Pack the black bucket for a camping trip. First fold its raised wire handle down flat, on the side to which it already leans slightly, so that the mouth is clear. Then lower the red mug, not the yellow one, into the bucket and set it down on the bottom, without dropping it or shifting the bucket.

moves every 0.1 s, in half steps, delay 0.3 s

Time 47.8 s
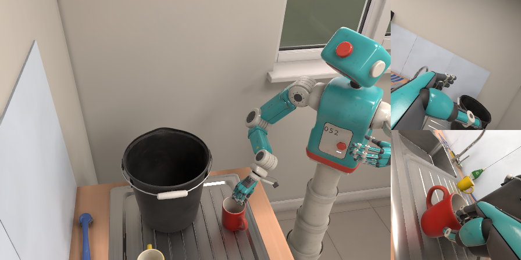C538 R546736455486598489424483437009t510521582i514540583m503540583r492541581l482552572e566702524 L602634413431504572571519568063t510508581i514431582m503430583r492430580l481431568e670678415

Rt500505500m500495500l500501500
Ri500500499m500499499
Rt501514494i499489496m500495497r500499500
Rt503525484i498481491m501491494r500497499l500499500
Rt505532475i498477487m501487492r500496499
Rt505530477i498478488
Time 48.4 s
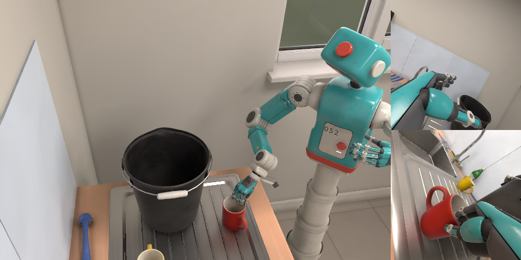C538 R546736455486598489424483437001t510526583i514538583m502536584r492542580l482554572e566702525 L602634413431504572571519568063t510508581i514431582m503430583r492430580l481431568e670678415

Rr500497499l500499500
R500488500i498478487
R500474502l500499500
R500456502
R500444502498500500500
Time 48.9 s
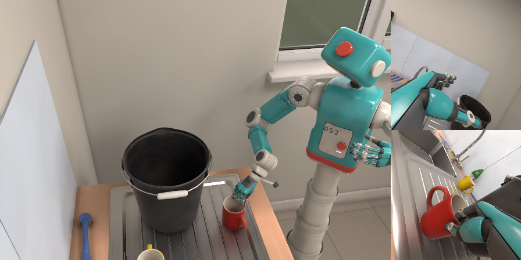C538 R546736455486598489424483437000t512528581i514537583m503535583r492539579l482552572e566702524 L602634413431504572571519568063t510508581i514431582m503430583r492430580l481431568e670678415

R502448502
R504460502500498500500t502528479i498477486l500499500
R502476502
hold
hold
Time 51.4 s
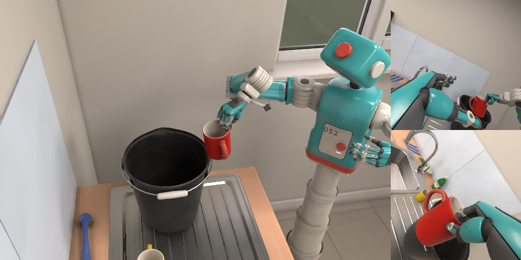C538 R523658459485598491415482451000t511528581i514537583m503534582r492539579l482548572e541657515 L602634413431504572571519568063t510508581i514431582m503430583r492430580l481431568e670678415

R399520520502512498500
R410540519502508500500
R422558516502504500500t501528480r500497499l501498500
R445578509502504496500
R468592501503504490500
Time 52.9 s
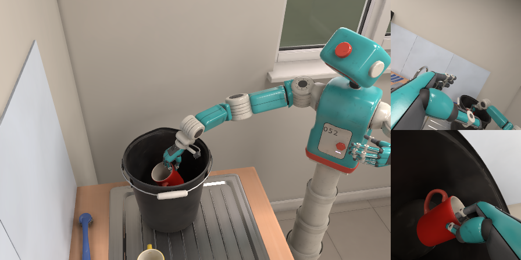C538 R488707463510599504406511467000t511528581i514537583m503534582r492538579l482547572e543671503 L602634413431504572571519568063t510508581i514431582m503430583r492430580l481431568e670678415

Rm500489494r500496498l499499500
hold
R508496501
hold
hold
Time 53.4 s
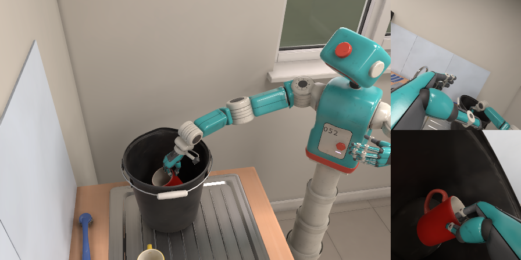C538 R488711462512599504406513467000t511528581i514537583m503534583r492538579l482546572e543672500 L602634413431504572571519568063t510508581i514431582m503430583r492430580l481431568e671678415

Rt501528481l500498499
Re495484493
hold
Re495478493
Re495476493
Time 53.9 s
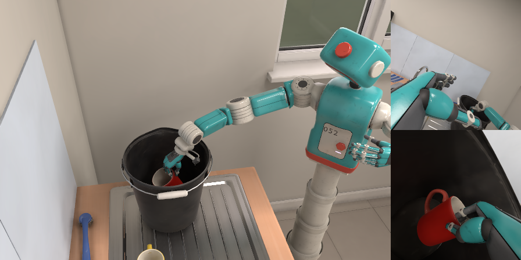C538 R488711462513599504407513467000t511528581i514537583m503534583r492538579l482545572e543671500 L602634413431504572571519568063t510508581i514431582m503430583r492430580l481431568e670678415

hold
Re497482490
hold
Re497480486
hold
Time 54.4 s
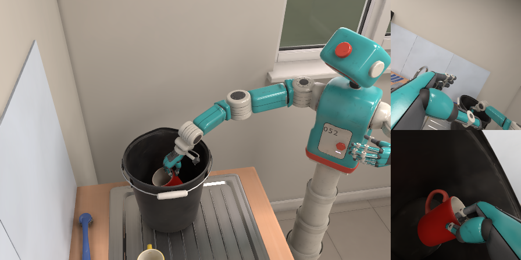C538 R488711462513599504406513467000t511528581i514536583m503534583r492537579l482545572e542666501 L602634413431504572571519568063t510508581i514431582m503430583r492430580l481431568e670678415

R506494503e500482484
Re500482482
Re500484482
Re502488482
Re502488482
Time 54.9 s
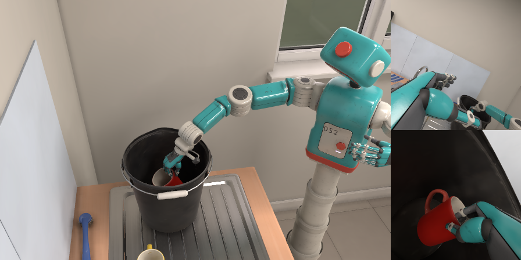C538 R488711462513599504406513467000t511528581i514537583m503534583r492537579l482545571e542662500 L602634413431504572571519568063t510508581i514431582m503430583r492430580l481431568e671678415

hold
hold
hold
R510504505502500498500
R514516505502500496500
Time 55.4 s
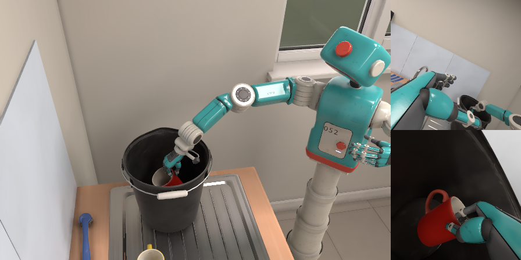C538 R488711462512599504406513467000t511528581i514536583m503534583r492537579l482545571e542658498 L602634413431504572571519568063t510508581i514431582m503430583r492430580l481431568e671677416

R518530506503500492500
R521542508505500490500
R523546508505500490500
R519542508505500492500
R516530506503500494500
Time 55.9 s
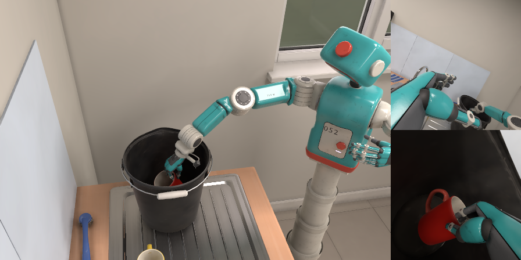C538 R490718463518598506407519468000t511528581i514537583m503534583r492537579l482545571e543662496 L602634413431504572571519568063t510508581i514431582m503430583r492430580l481431568e671677416

R512520503
R510512503e508528485
R508508503e510526483
R508506505e508520481
Re508514485
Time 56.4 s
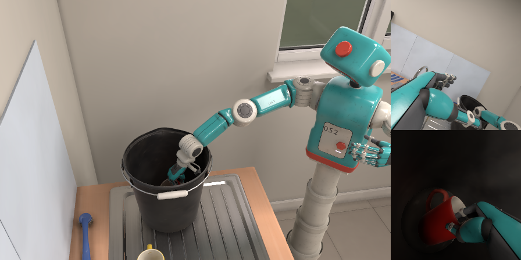C538 R492726463522597509408524468000t511528581i514536583m503534583r492537579l482545571e545670492 L602634413431504572571519568063t510508581i514431582m503430583r492430580l481431568e671677415

R508498503t500528481i497477486m500489493r501497499
hold
R506496503
hold
hold
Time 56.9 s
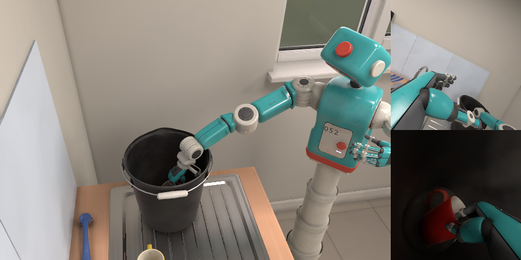C538 R492728464522597508408524468000t511528581i514536583m503534583r492537579l482545571e547673490 L602634413431504572571519568063t510508581i514431582m503430583r492430580l481431568e671678415

R508496503t499516492i499488494m500494496r500499500l500500501
Rt500501500i500499500m500499500r499500500l499500500
Rt500498500i500502500m500502500r500502500l500502500
Rt500497500i500504500m500504500r500504500l500503500
R506492505l500503500
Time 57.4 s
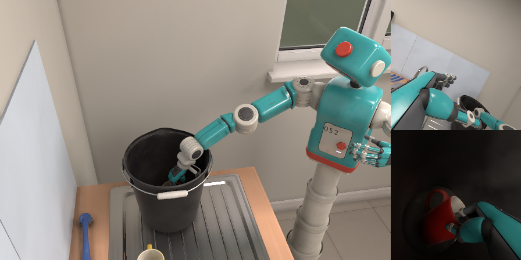C538 R492728464522597509408524468000t511526582i515537583m503534583r492538579l482546572e547673490 L602634413431504572571519568063t510508581i514431582m503430583r492430580l481431568e670678415

Rr500501500l500499500
Rt499496500i499503500m500505500r500501500l500499500
R508494505i499502500m500504500r500500501l500496500
R508492503500498498500t499494500i499504500m500506500r500503501l500499500
R510492503
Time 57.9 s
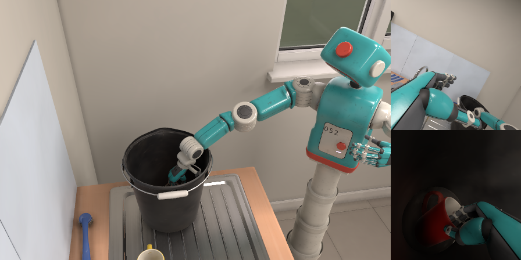C538 R492728464522597509408524468008t511522582i515541583m503539583r492541579l482547572e546672491 L602634413431504572571519568063t510508581i514431582m503430583r492430580l481431568e670678415

R512494503500500498500t500495500i500505500m500505500r500505500l500504500
R510494505t500497500r500504500
R510494505500500498500t500495500i500505499m500505500r500506500l500505500
hold
R510496505500500498500t500495500i500505500m500505500r500506500l500505500
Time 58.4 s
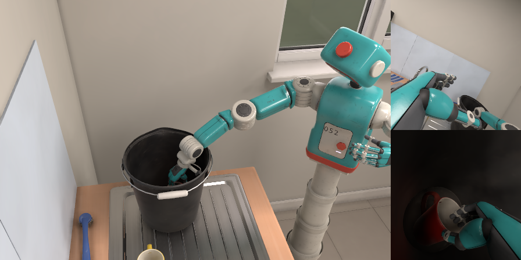C538 R493727464523597509409525468022t510515582i514547583m503547583r492547580l482549572e545671493 L602634413431504572571519568063t510508581i514431582m503430583r492430580l481431568e671678415

Rm500504500
R510496503500500498500t500495500i500505500m500505500r500505500l500505500
R510496503t500496500m500504500
R510492505502500498500t500495500i500504500m500504500r500504500
R508482505
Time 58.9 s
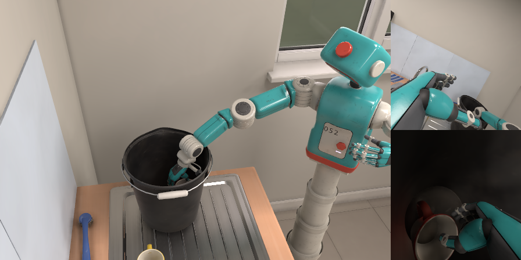C538 R493726464525596509409527468033t510509582i514553583m503553583r492553580l482554572e545671494 L602634413431504572571519568063t510508581i514431582m503430583r492430580l481431568e670678415

R506466503500500500500
R502450502498502504500
R496432502497502510500
R486416501494502516500
R480404498494504521500i500501500m500501500 L504500502
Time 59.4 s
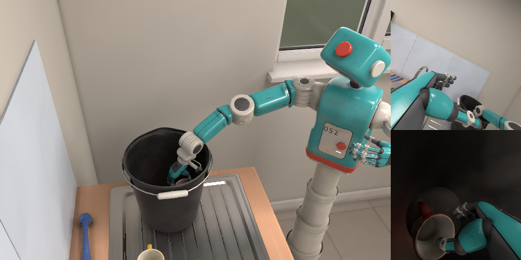C538 R493720464525596510409527468043t510504582i514557583m503557583r492558580l482557572e543666497 L602634413431504572571519568063t510508581i514431582m503430583r492430580l481431568e671678415

R478398496493506525500
R482396498491506525500t500498500i500502500m500503500r500502500l500504499
R488394503491504527500i500502500m500502500e502458522
R495394508491504527500t500496500i500504500m500504500r500505500l500505499e503458526
R501392510491506527500e507462529
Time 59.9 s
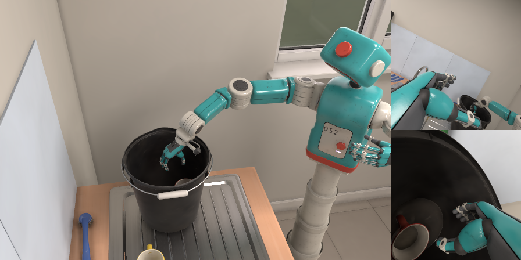C538 R487699463509599504405510470044t510504582i514558583m503558583r492558580l482558572e541657503 L602634413431504572571519568063t510508581i514431582m503430583r492430580l481431568e671678415

R505394513491506527500t500495500i500505500m500505500r500505500l499503499e506470525
R505398511491506527500i500503500e506472517
R505416509494504521500t500497500i500503500r500503500l500503499
R505440507496502516500i500501500r500501500l500502499
R504466504497502510500m500501500
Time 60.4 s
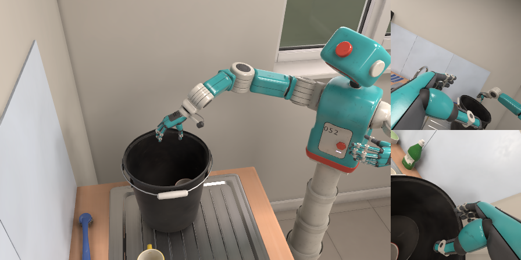C538 R485669465482598496405482476057t510498582i514565583m503565583r492565580l482564570e543645513 L602634413431504572571519568063t510508581i514431582m503430583r492430580l481431568e671678415

R504486502
R504496502500500500500
hold
hold
hold
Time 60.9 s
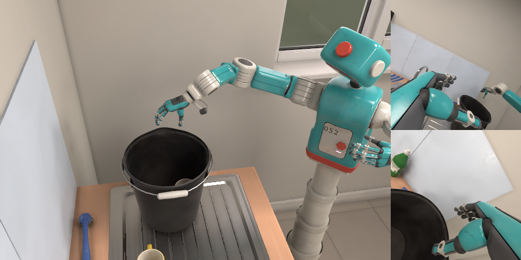C538 R485660465475597494406474478060t510496582i514566583m503566583r492566580l482566569e543643514 L602634413431504572571519568063t510508581i514431582m503430583r492430580l481431568e670678415

hold
hold
R506498501
hold
hold
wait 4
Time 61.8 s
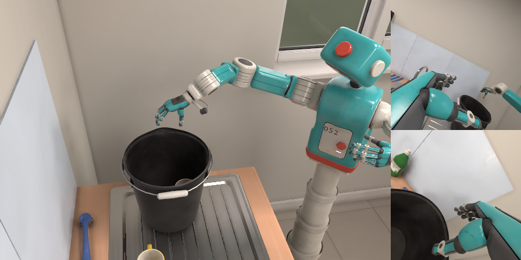C538 R485660465475597494406474478060t510496582i514566583m503566583r492566580l482566569e543643514 L602634413431504572571519568063t510508581i514431582m503430583r492430580l481431568e671678415

hold
hold
hold
hold
hold
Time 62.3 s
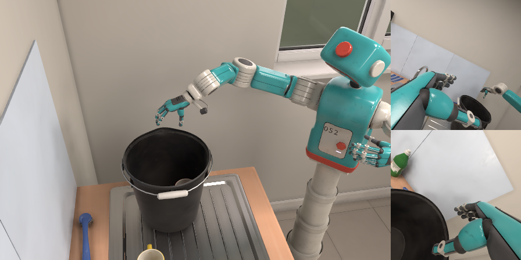C538 R485660465475597494406474478060t510496582i514566583m503566583r492566580l482566569e543643514 L602634413431504572571519568063t510508581i514431582m503430583r492430580l481431568e671678415

done
